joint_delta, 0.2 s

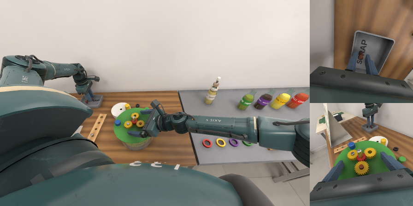R joints 82 -9 -118 83 -5 6 -94, 304 285 974, -19 87 -46, 98 22 2, 110. L joints 75 78 -115 44 -61 60 -94, 324 715 883, 1 0 -100, -80 -60 -1, 24. Torso joints 483. Base. Head 34 46. Camera 96 45 1412, 58 39 -72, 56 -83 0

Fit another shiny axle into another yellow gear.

R500500500501500499500500 L569556510589413531554500 B500500500
